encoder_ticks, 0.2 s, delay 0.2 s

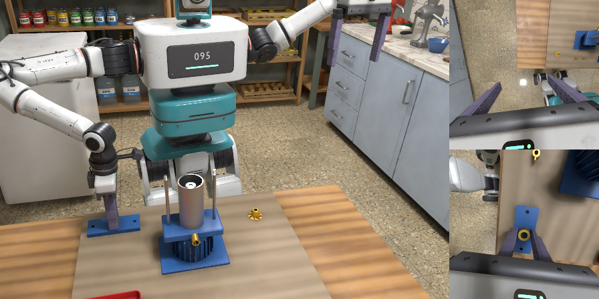R joints 99 75 -124 129 -105 69 -26, 319 -318 39, 0 0 -100, 99 -14 0, 36. L joints 155 54 -123 90 -54 113 -147, 380 347 448, 0 0 -100, 0 -100 0, 128. Torso joints 342. Base. Camera 1165 -334 732, -80 32 -50, 36 93 2
3170,2904,641,3512,857,2834,1749,36,3812,2661,653,3076,1430,3331,376,128,342,0,0,2048

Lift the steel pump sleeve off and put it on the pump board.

3181,2910,649,3519,869,2849,1745,40,3812,2661,654,3077,1431,3331,376,128,342,0,0,2048
